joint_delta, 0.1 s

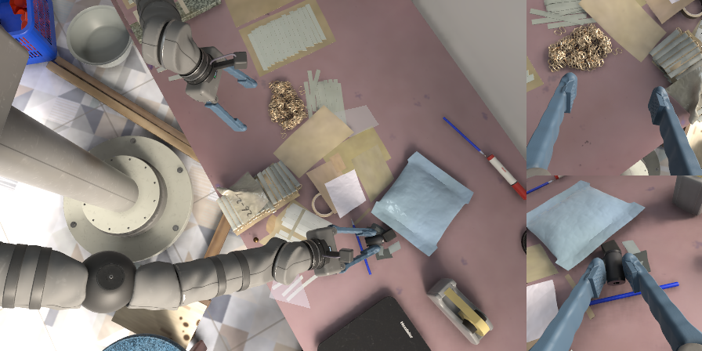R joints 66 1 -107 23 41 -1 -125, 848 -33 778, 80 36 -49, 41 -91 0, 21. L joints 24 33 -34 130 71 -130 -86, 497 195 883, 50 0 -87, 0 -100 0, 90. Camera 615 -126 1750, -4 19 -98, 98 21 0

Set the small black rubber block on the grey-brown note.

R522504384503536549541491
